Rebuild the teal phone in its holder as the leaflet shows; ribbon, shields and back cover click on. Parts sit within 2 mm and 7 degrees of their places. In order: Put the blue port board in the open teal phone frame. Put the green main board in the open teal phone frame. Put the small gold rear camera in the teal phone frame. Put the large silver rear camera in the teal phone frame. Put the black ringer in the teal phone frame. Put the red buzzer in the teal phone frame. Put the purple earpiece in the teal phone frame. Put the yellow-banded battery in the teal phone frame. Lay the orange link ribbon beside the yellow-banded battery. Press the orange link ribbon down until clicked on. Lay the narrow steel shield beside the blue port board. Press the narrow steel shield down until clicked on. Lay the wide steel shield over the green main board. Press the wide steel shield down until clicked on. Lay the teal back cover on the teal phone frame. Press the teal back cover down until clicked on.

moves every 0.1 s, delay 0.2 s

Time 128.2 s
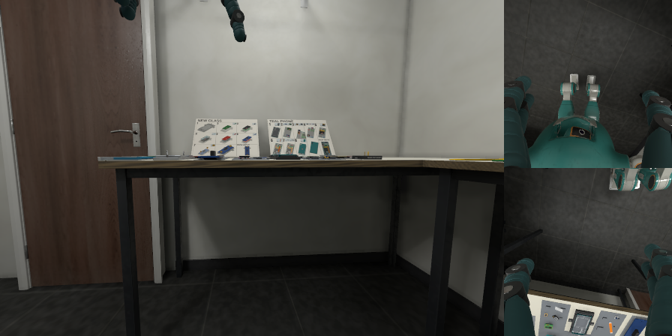C505 R564436312500600501407500463126t500425646i512574647m488574647e603414260 L474454313500600499593500536126t500575645i512426647m488426647e419418268

hold
B502500499
B508500497
B517499494
B526498491
B535498489
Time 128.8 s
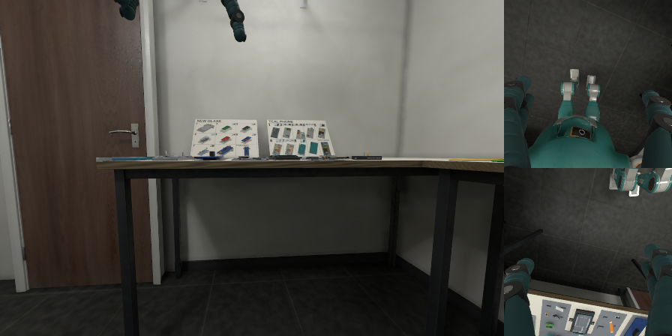C504 R564436313500600501407500464126t500425646i512574647m488574647e602414260 L474453314500600500593500536126t500575645i512426647m488426647e419418269

B542497486
B548497484
B554496482
B560496480
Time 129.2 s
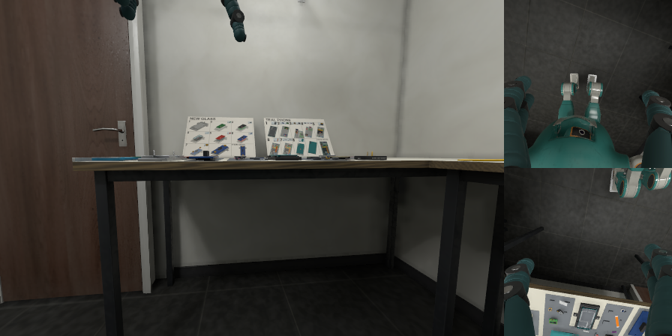C504 R566435314500600501407500464126t500425646i512574647m488574647e605413259 L477452315500600500593500536126t500575645i512426647m488426647e421417268

B564496478
B567495477
B570495476
B571495476
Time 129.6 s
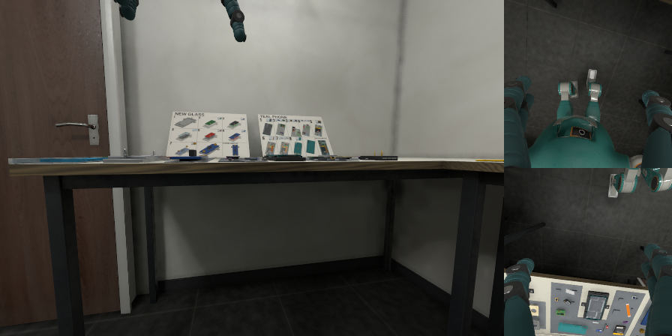C504 R570437314500600501407500463126t500425646i512574647m488574647e610415259 L481454313500600500593500537126t500575645i512426647m488426647e427419264

B571495476
B571494476
B569494476
B565495477
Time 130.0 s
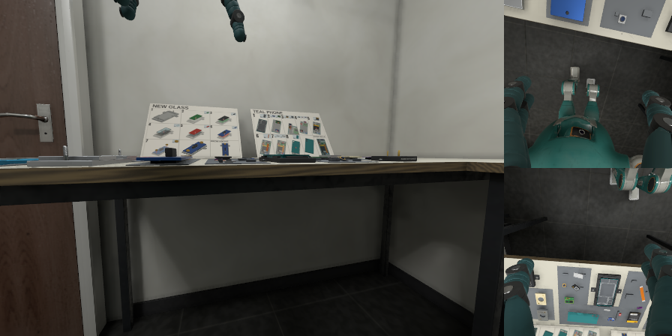C505 R567436316500600501406500465126t500425646i512574647m488574647e607414260 L478453318500600500594500535126t500575645i512426647m488426647e423418269

B561496479
B556497481
B551497483
B545497485
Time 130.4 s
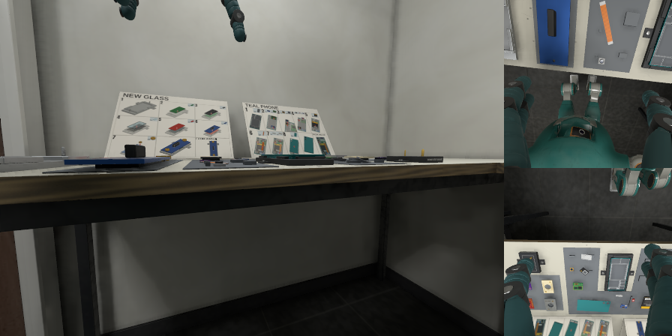C505 R569435313500600500407500464126t500425646i512574647m488574647e608413257 L480452314500600499594500535126t500575645i512426647m488426647e425417266

B537497487
B529498490
B522499492
B513499495
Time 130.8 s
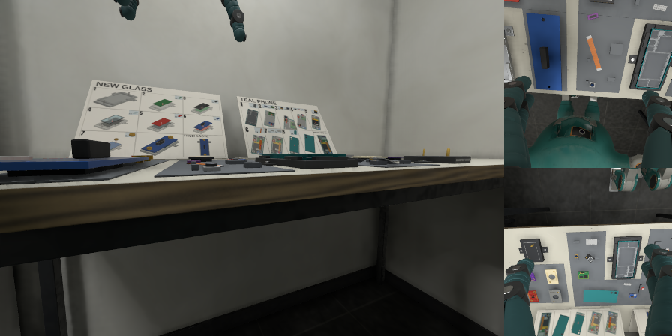C505 R569438314500600500407500464126t500425646i512574647m488574647e608416259 L480456315500600499593500536126t500575645i512426647m488426647e424420268

hold
hold
hold
hold
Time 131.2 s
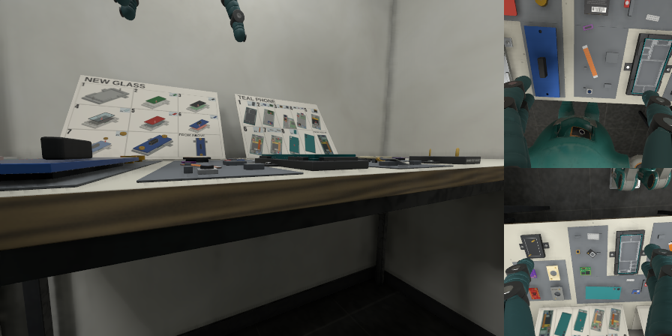C505 R568439311500600500406500465126t500425646i512574647m488574647e606417257 L478456313500600499594500535126t500575645i512426647m488426647e422421269

hold
hold
hold
hold
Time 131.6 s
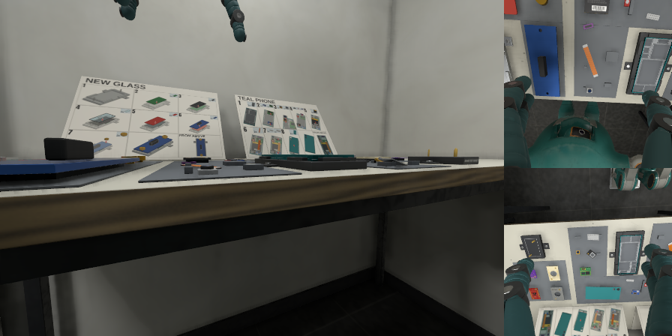C505 R567439311500600500406500465126t500425646i512574647m488574647e606417258 L478456313500600499594500535126t500575645i512426647m488426647e422421269

hold
R500499500 L500499500
R500494499e500495499 L500494499e500502505
R501486498e500486498 L501485499e500500508
R501478499501500500500e499479497 L500477499501500500500e502494508
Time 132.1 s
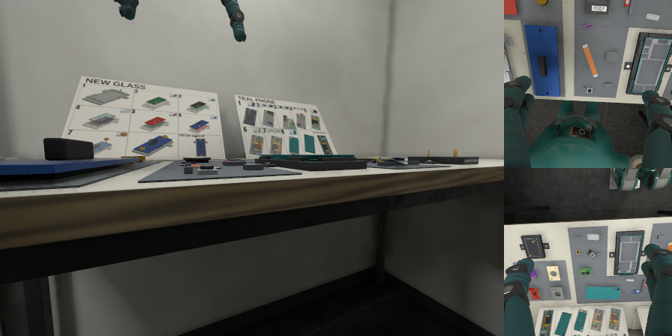C505 R567439311500600500406500465126t500425646i512574647m488574647e605417258 L478456313500600499594500535126t500575645i512426647m488426647e422421269

R500473500e497476497 L500473499e504490506
R500475500e496476498 L500475500e505489504
R500479500e498478498 L500479501e504487503
R500481500e499478498 L500481501e503488503
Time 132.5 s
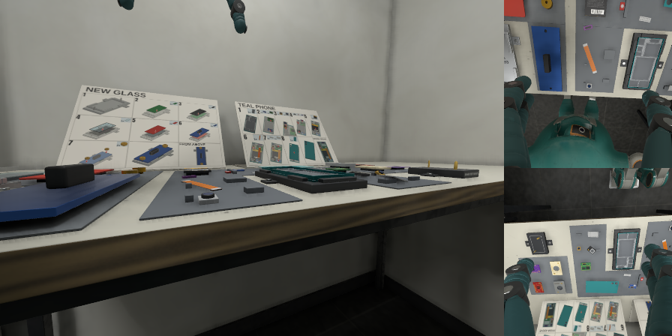C504 R568433311500600502407500464126t500425646i512574647m488574647e605414258 L478450312500600500593500536126t500575645i512426647m488426647e423424271

R500485501e501478498 L499485501e501490503
R499493502499500500500e501484500 Le500495503
L499500501499500500500
hold
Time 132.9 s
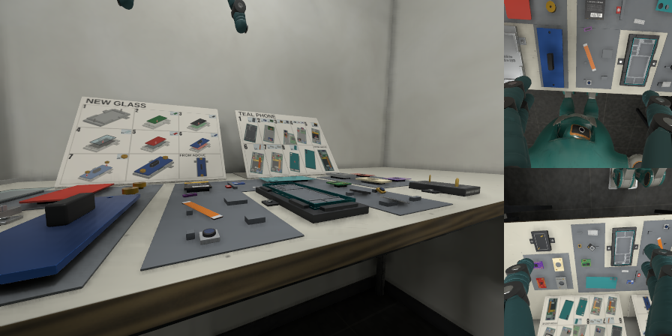C505 R568433312500600501407500464126t500425646i512574647m488574647e605411258 L479450313500600500593500536126t500575645i512426647m488426647e425426273

hold
hold
hold
L500500500
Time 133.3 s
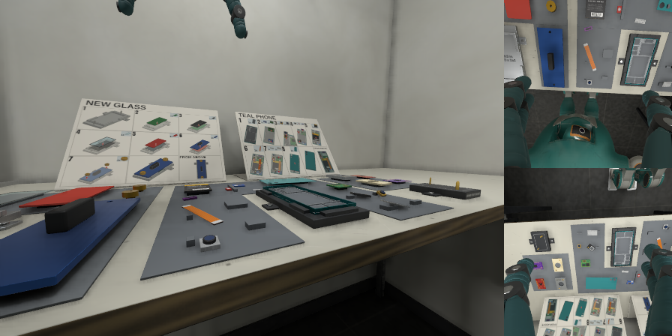C504 R567435310500600500407500463126t500425646i512574647m488574647e605412256 L478452311500600499593500536126t500575645i512426647m488426647e425428271

hold
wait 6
Rt500501500i500499500m500499500 L494502495e490497495
Rt500510500i500490500m500490500 L486504490e480494489
Rt500512500i500488500m500488500 L480506485e473490482
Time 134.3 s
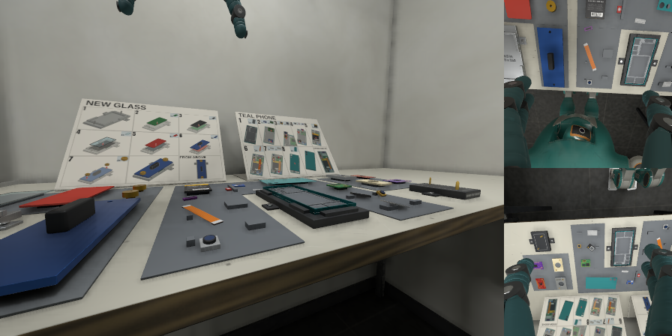C504 R567435310500600500407500463126t500425646i512574647m488574647e605412256 L478452311500600499593500536126t500575645i512426647m488426647e425428271

Rt500511500i500489500m500489500 L476508482e470489478
Rt500508499i500490499m500490499 L473508479e467491475
Rt500506500i500489500m500489500 L470509477e465499477
Rt500506500i500489500m500489500 L467510476e465505478
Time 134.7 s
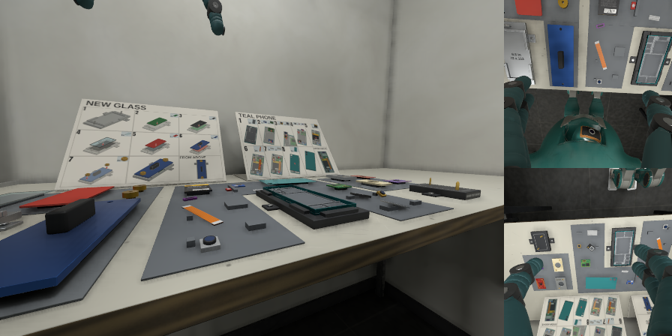C504 R567435310500600500407500463106t500437646i512561647m488561647e605412256 L469455304500600500593500536126t500575645i512426647m488426647e414424264

Rt500506500i500488500m500488500 L466511476
Rt500507499i500489496m500489496 L464511474
Rt500508500i500489492m500489492 L464510473
R500500500t500508500i500487485m500487485 L465511474
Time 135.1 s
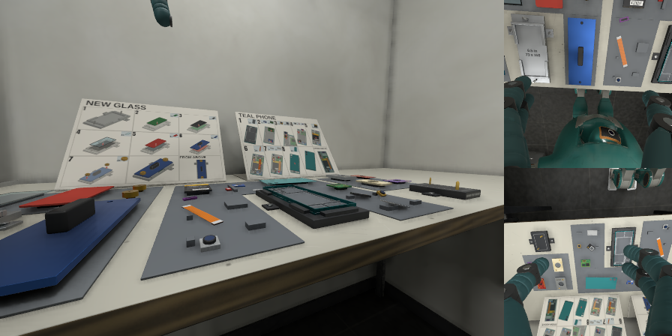C504 R567435310500600500407500463085t500445646i512548647m488548647e605412256 L455460294501600500593500536126t500575645i512426647m488426647e399425254

Rt500509497i500488487m500488487 L466511474
Rt500509493i500489491m500489491 L467510476e475509467
Rt500509490i500491497m500491497 L469510477
Rt500512486i500496499m500496499 L471509479
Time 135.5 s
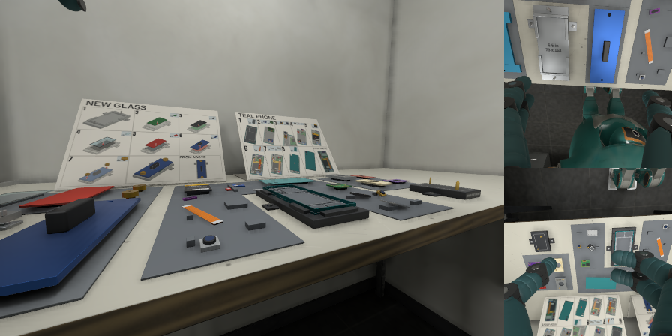C504 R567435310500600500407500463059t500455644i512531632m488531632e605412256 L439464282501600500593499536126t500575645i512426647m488426647e385431241

Rt500511490i500496500m500496500 L474508481
Rt500509494 L479506485
Rt500506498 L484505488
Rt500505500 L491503493
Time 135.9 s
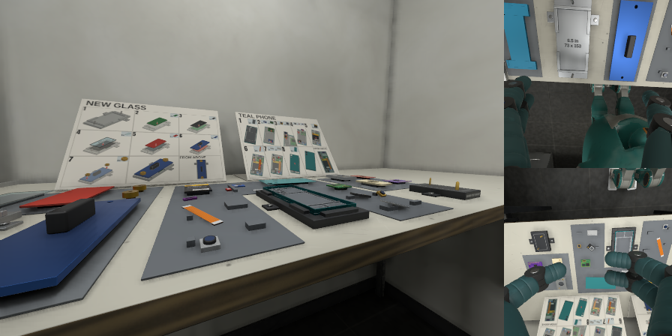C504 R567435310500600500407500463039t500469630i512525631m488525631e605412256 L427468273501600500593499536126t500575645i512426647m488426647e376435227

Rt500498502i500497499m500497499
Rt500502500i500499500m500499500
hold
Rt500503499i500501500m500501500
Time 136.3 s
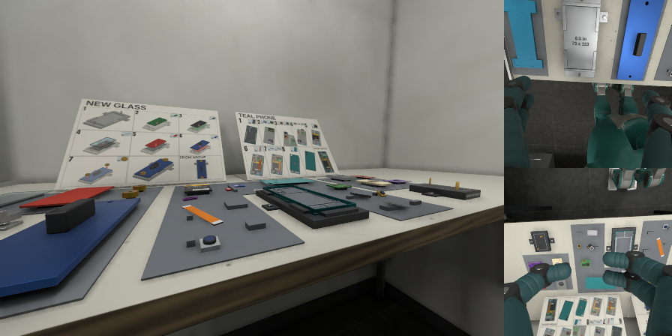C504 R567435310500600500407500463033t500473630i512523630m488523630e605412256 L424469271501600499593500536126t500575645i512426647m488426647e374437222

R501500501i500501500m500501500
R503502503500499501500
R507504506500498503500
R511507510500497505500
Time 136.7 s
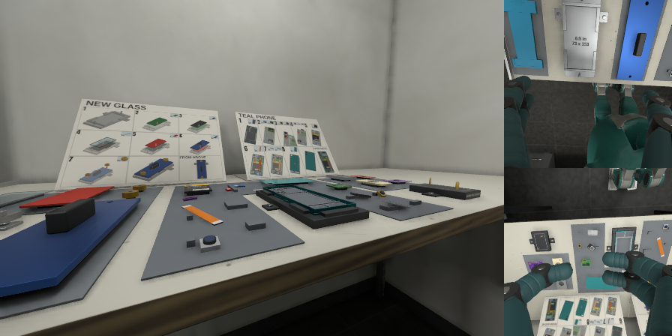C504 R568435311500600500407500463031t500475629i512523630m488523630e605412256 L424469271501600499593500536126t500575645i512426647m488426647e374437222

R514510513500496507500
R515513517501495508500
R516517520501494509500e517520512
R516521523500492509500e517523515
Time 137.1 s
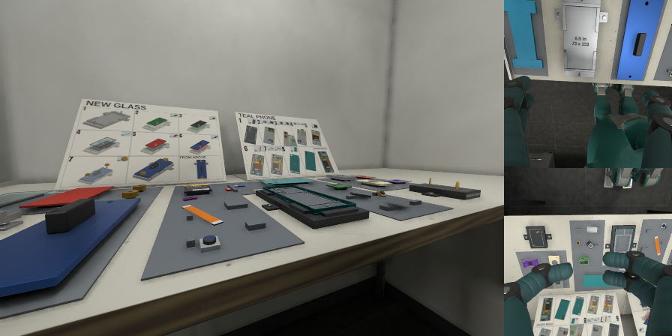C504 R572439315491600500409492459031t500475629i512523630m488523630e610416259 L424469271501600499593500536126t500575645i512426647m488426647e374437222

R514526526500490509500e517527521
R510531530500489510500e516531525
R504535532500487510500e513534529
R497539533501485509500e509535533
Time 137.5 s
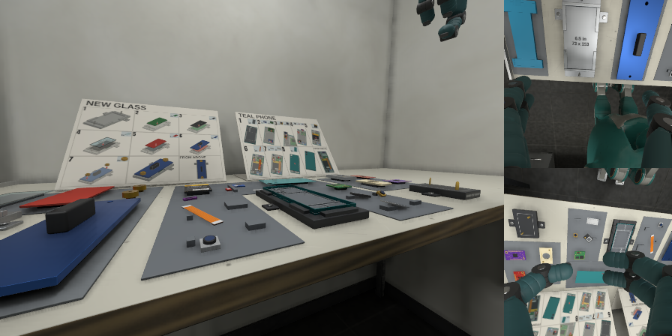C504 R578448326477597499417480447031t500475629i512523630m488523630e618427266 L424469271501600499593500536126t500575645i512426647m488426647e374437222

R489542534501484508500e504535536
R480543534501482507500e497534540
R471544534502479506500e489532542
R462543532503478505500e483530543
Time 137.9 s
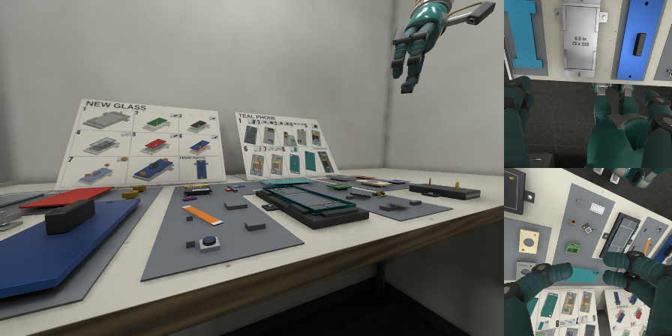C504 R576466340465593492435470430031t500475629i512523630m488523630e622442280 L424469271501600499593500536126t500575645i512426647m488426647e374437222

R453541529504477503500e476526543
R447538525504476501500e469522543
R442533522504478500500e463515541
R439528520503482499500e459508536
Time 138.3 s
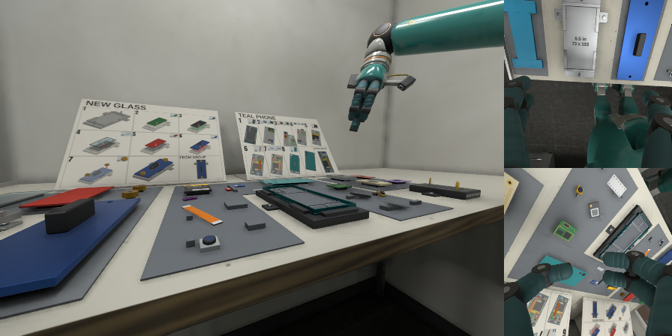C504 R558484353463592483464470412031t500475629i512523630m488523630e614455299 L424469271500600499593500536126t500575645i512426647m488426647e374437222

R438524517504484498500e456504532
R439519513505485496500e452499528
R441515510506486494500e451495524
R446510507507487494500e453491518 Le500499499
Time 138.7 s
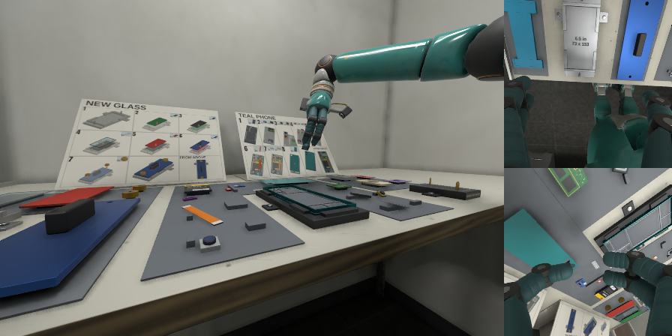C504 R532496361471593479490475404031t500475629i512523630m488523630e597459315 L424469271500600499593500536126t500575645i512426647m488426647e374437222

R449508505508487494500e454488514
R455506503509488493500e457488510
R460501503509489493500e460486506
R467500502508490493500e464487503
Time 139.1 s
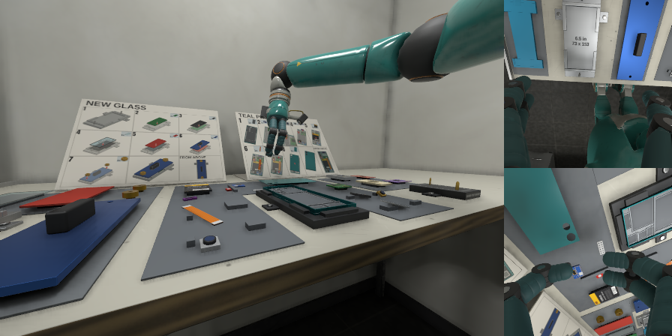C504 R509500364484597484507485401031t500475629i512523630m488523630e576456324 L424469271500600499593500536126t500575645i512426647m488426647e374437222

R472497502508491494500e470487500
R477499501507493495500e476490499
R482496501506495496500e481490498
R487498500505496497500e486494499
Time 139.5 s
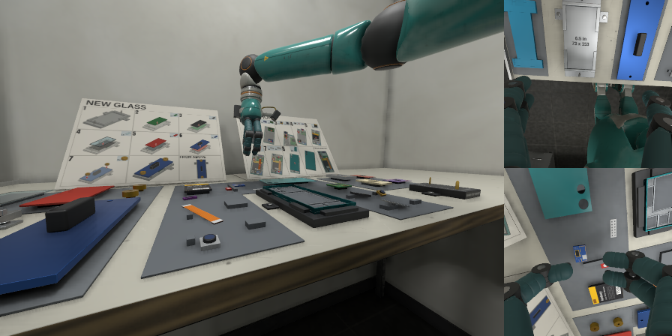C504 R496500365496600494520495402031t500475629i512523630m488523630e560450326 L424469271501600499593500536126t500575645i512426647m488426647e374437222

R493499500503498498500e493497499
R497499501e497498499
hold
hold
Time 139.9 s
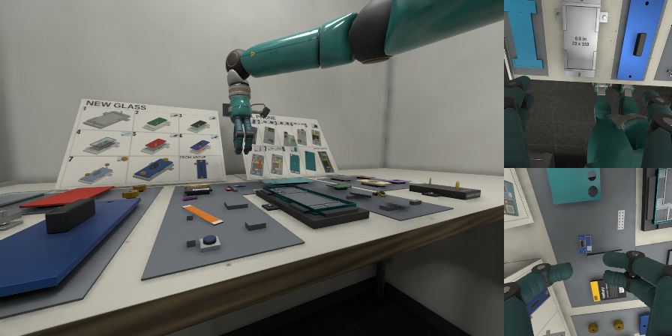C504 R491499366500600500525500403031t500475629i512523630m488523630e554448325 L424469271501600499593500536126t500575645i512426647m488426647e374437222

hold
R500511499
R501522499500499500500
R501527500
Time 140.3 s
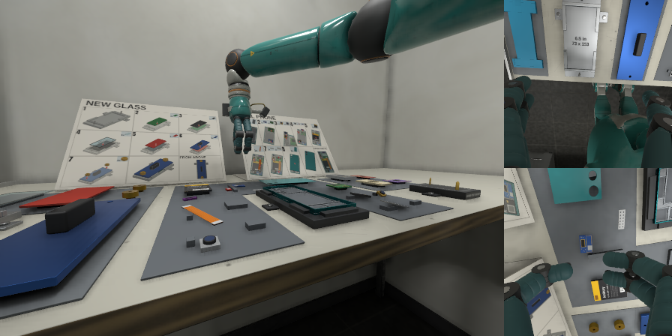C504 R491499366500600500525500403031t500475629i512523630m488523630e553447325 L424469271501600499593500536126t500575645i512426647m488426647e374437222

R500524500
R500514500
hold
hold
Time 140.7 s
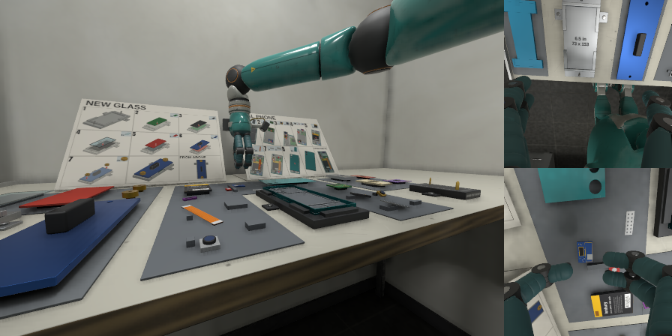C504 R491510366500600500525500403031t500475629i512523630m488523630e554452326 L424469271501600499593500536126t500575645i512426647m488426647e374437222

R500507501
R500516502
R499522503
R499522503
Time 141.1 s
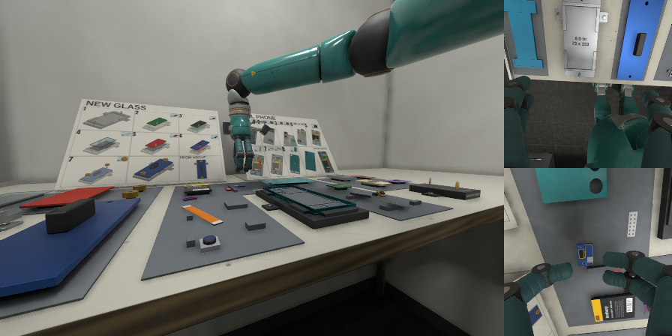C504 R491512366500600500525500403031t500475629i512523630m488523630e555453327 L424469271501600499593500536126t500575645i512426647m488426647e374437222

R499518502
R500513501
R500507500
hold
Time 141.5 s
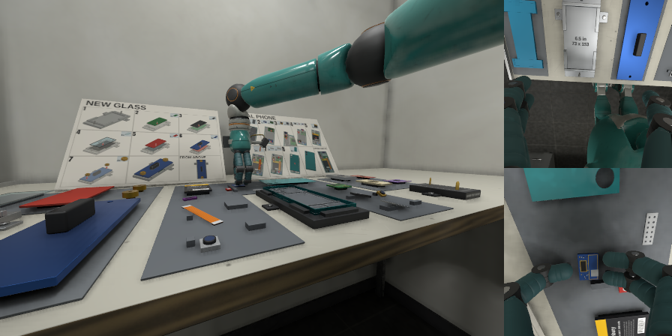C504 R491521367500600500525500403031t500475629i512523630m488523630e554457327 L424469271501600499593500536126t500575645i512426647m488426647e374437222

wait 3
R500501500
hold
hold
Rt500504500i500496500m500496500
Rt500505500i500495500m500495500
hold
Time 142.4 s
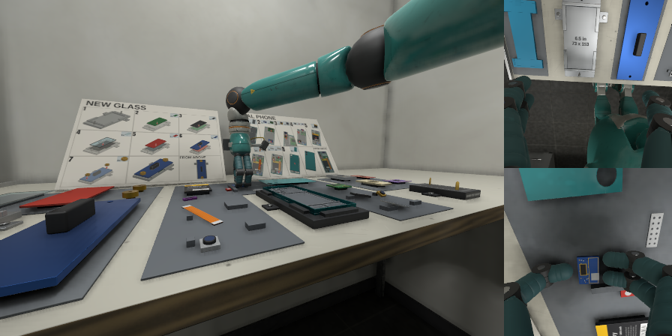C504 R491522367500600500525500403031t500475629i512523630m488523630e554458328 L424469271501600499593500536126t500575645i512426647m488426647e374437222

Rt500503500i500495500m500495500
Rt500502500i500495500m500495500
Rt500503500
Rt500503500i500498500
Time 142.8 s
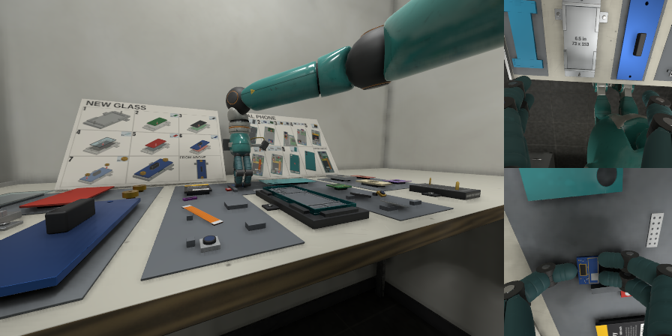C504 R491522367500600500525500403021t500480629i512518630m488518630e554458328 L424469271501600499593500536126t500575645i512426647m488426647e374437222

Rt500501499m500499499
Rt500502498i500498499m500499499
R501498501
R501494501t500503499i500497499m500497500
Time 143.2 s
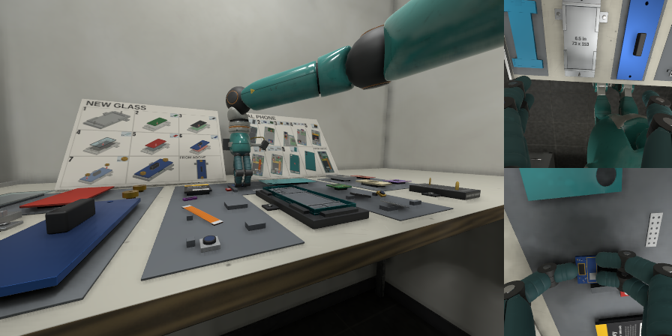C504 R491522367500600500525500403018t500481629i512516630m488516630e554458328 L424469271501600499593500536126t500575645i512426647m488426647e374437222

R500490500
R499487500t500504499i500496499m500497499
R499486500t500505498m500496499
R500488500t500506497i500495498m500495498
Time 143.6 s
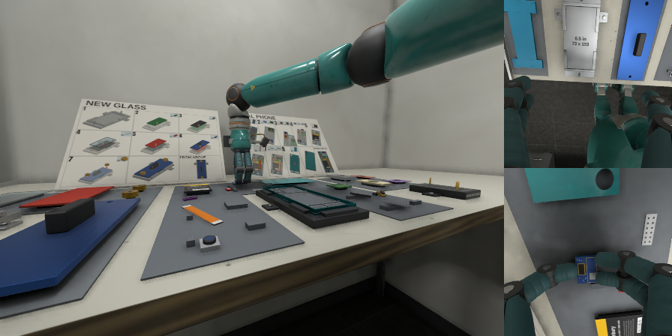C504 R491519367500600500525500403017t500481629i512515630m488515631e554457327 L424469271501600499593500536126t500575645i512426647m488426647e374437222

R500493500
R500497500
Rt500508496i500494497m500494497
hold
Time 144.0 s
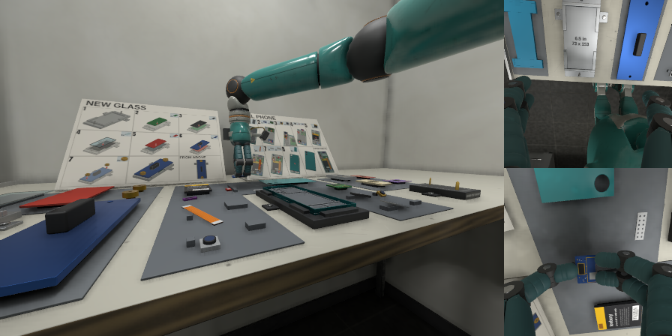C504 R491515367500600500525500403017t500481630i512515631m488515631e554455327 L424469271501600499593500536126t500575645i512426647m488426647e374437222

R501499500
R504496496
R508493490
R514493481
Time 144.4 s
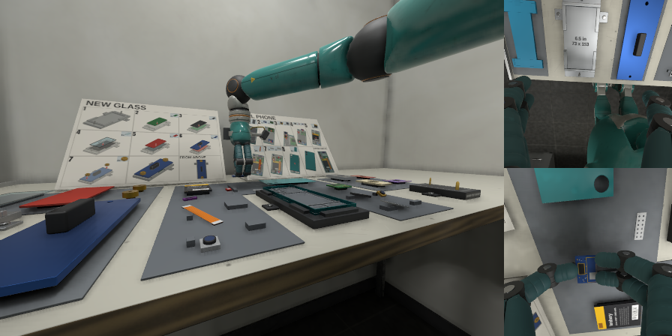C504 R491514367500600500525500403017t500481630i512515631m488515631e554455327 L424469271501600499593500536126t500575645i512426647m488426647e374437222

R520495474500499501500
R526497466500498500500e540491492
R531499460500497500500e543490489
R534500455499497500500e544491486
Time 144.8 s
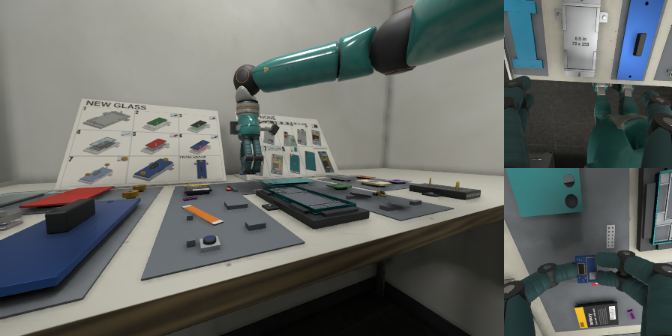C504 R498512358499600501526501404017t500481630i512515631m488515631e564452326 L424469271501600499593500536126t500575645i512426647m488426647e374437222

R535500453499497500500
R535500452499497500500
R536500453499496500500
R534500455
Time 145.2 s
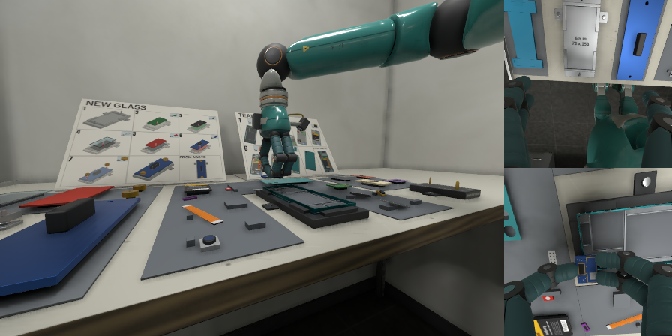C504 R513512339499600501531501405017t500481630i512515631m488515631e583449320 L424469271501600499593500536126t500575645i512426647m488426647e374437222

R531501459499497499500
R526502465
R522503472499498500500
R516504479
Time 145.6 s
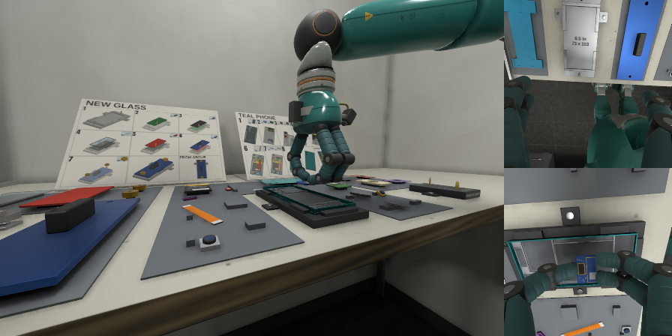C504 R527512320500600501535501406017t500481630i512515631m488515631e599448311 L424469271501600499593500536126t500575645i512426647m488426647e374437222

R510504486
R504503494
R501501499
hold
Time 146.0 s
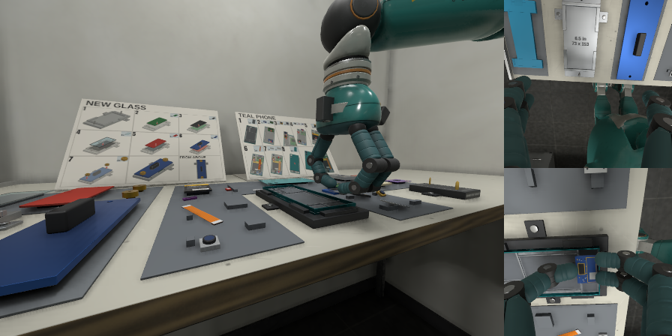C504 R533513312499600501536501407017t500481630i512515631m488515631e607448304 L424469271501600499593500536126t500575645i512426647m488426647e374437222

hold
R500505499
R500509499499500499500e498498502
R500509499
R499507500500500500500
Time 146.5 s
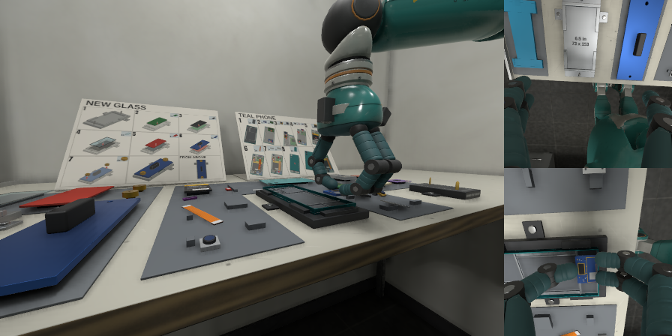C504 R533514312499600500536501407017t500481630i512515631m488515631e607449304 L424469271501600499593500536126t500575645i512426647m488426647e374437222

hold
hold
R500501500
hold
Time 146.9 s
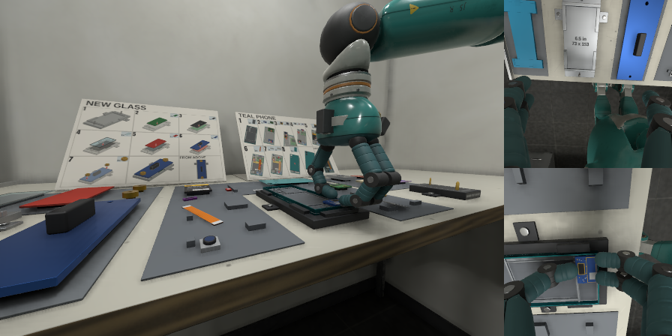C504 R533518312500600500536500407017t500481630i512515631m488515631e606449305 L424469271501600499593500536126t500575645i512426647m488426647e374437222

Rt500506497i500496499m500495498
Rt500502499i500498500m500498500
Rt500499500i500501500m500501500
Rt500498500i500503500m500503500
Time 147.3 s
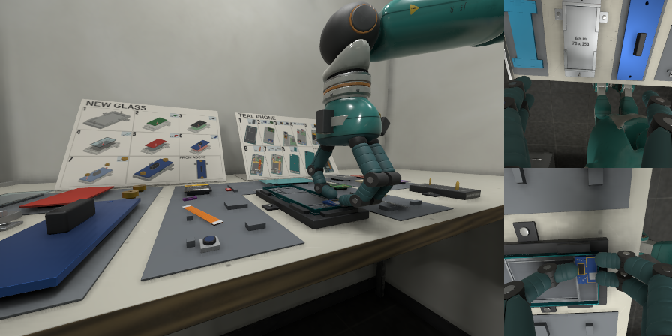C504 R533518312500600500536500407017t500481630i512515630m488515630e606449305 L424469271501600499593500536126t500575645i512426647m488426647e374437222

Rt500496500i500504500m500504500
Ri500504501m500504501
Ri500504501m500504501
Rm500504501
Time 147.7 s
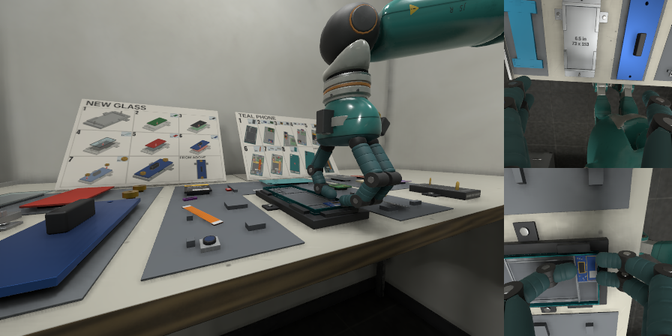C504 R533518312500600500536500407020t500479630i512516630m488516630e606449305 L424469271501600499593500536126t500575645i512426647m488426647e374437222

Ri500503500
Rt500501500i500501500m500501500
R500499500
R500496500
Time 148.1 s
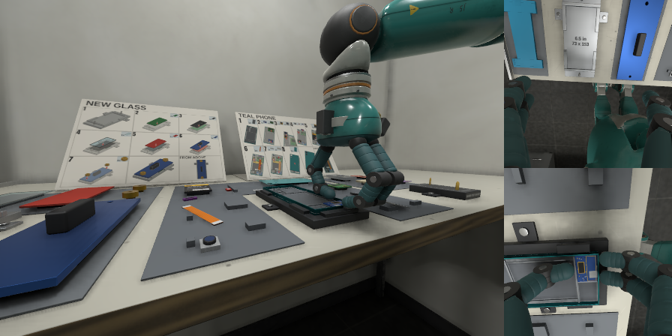C504 R533518312500600500536500407027t500476630i512520631m488521631e606449305 L424469271501600499593500536126t500575645i512426647m488426647e374437222

R500492500
R500489500
R500489500
hold
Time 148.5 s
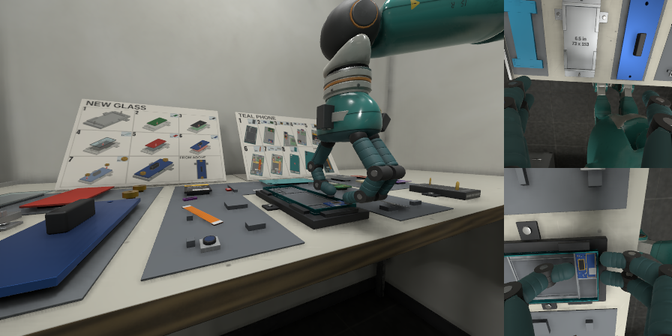C504 R533516312500600500536500407026t500478630i512521631m488521631e607448305 L424469271501600499593500536126t500575645i512426647m488426647e374437222

R500498500
hold
hold
R503496507t500492500i500508500m500508500
R507493515t500490500i500510500m500510500
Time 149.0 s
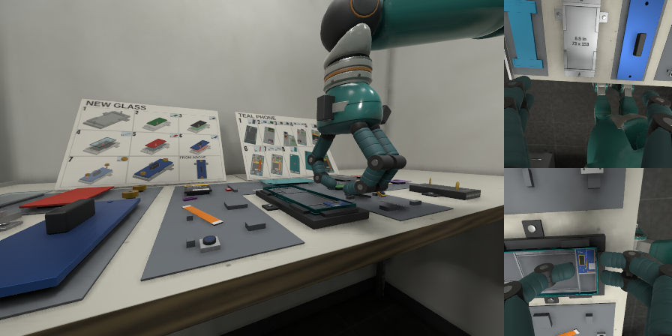C504 R533513311500600500536500407026t500478630i512521631m488521631e607447304 L424469271501600499593500536126t500575645i512426647m488426647e374437222

R512493525
R517496535
R521498544
R524500550i500501500
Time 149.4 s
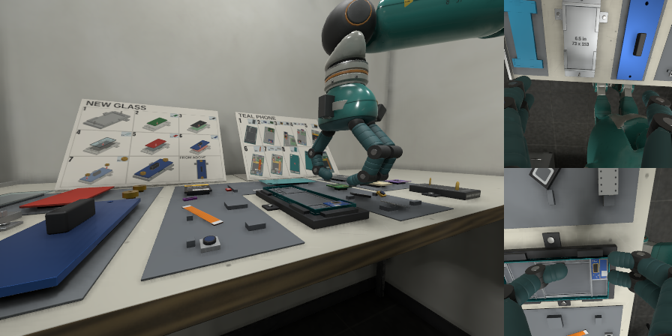C504 R537511319500600500536500407043t500469630i512529631m488529631e609448303 L424469271501600499593500536126t500575645i512426647m488426647e374437222

R525500553
R525500552
R522501546
R519502538
